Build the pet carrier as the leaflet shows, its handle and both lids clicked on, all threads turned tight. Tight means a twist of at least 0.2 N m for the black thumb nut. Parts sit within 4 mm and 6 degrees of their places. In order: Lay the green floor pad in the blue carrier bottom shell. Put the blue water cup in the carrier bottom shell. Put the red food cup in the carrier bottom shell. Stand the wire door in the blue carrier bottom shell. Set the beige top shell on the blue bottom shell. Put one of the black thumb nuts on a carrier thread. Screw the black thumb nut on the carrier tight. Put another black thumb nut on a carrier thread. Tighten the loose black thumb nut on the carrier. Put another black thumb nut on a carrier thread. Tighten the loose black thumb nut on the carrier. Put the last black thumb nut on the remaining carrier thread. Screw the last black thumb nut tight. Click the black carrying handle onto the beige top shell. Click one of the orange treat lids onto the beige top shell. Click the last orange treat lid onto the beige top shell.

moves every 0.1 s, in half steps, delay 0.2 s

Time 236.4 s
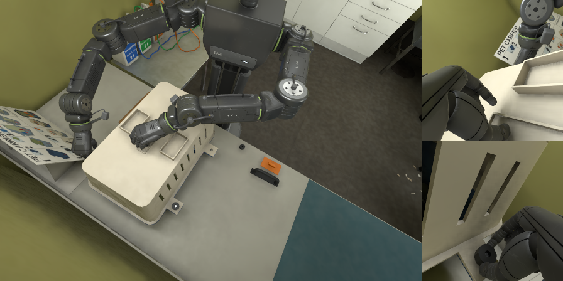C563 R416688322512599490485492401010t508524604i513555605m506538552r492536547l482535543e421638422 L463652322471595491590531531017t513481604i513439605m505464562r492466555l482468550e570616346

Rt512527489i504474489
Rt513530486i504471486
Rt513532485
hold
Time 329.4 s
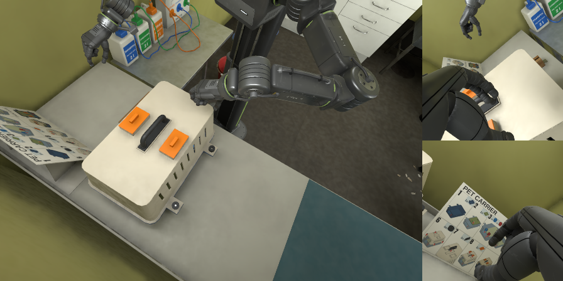C563 R418640390480595476439469427018t512518605i512561605m506537562r492534555l482533550e431604494 L515622348498600502591502458049t512492605i520429606m506429605r491466553l482467548e607593343

Lr500500502l501500501
hold
Ll500500501
Lr500500501
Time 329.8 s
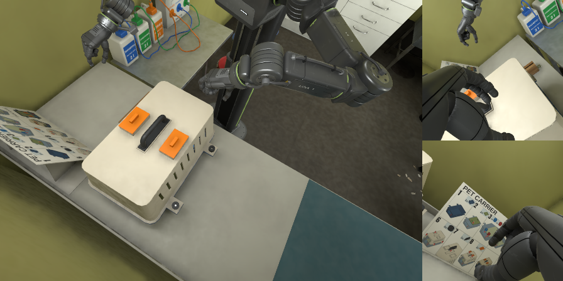C563 R418640390480595476439469427018t512518605i512561605m506537562r492534555l482533550e431604494 L517620350499600503591502458050t512492604i520429606m506429605r491466555l482467549e610591344

L502498504
hold
hold
L502498504
hold
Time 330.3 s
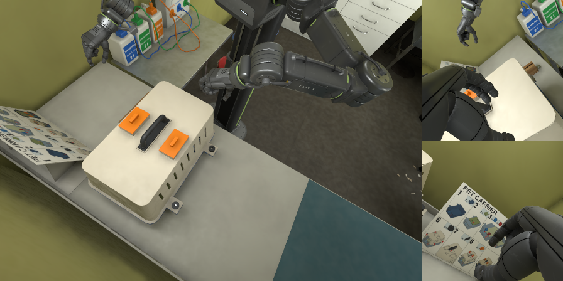C563 R418640390480595476439469427018t512518605i512561605m506537562r492534555l482533550e431604494 L517620350499600503591502458050t512492604i520429606m506429605r491466555l482467550e610591344

hold
hold
hold
hold
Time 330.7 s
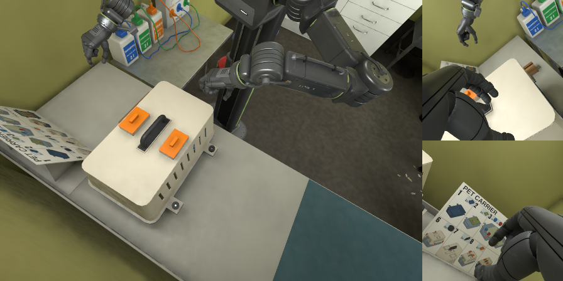C563 R418640390480595476439469427018t512518605i512561605m506537562r492534555l482533550e431604494 L517620350499600503591502458050t512492604i520429606m506429605r491466555l482467550e610591344

hold
hold
hold
hold
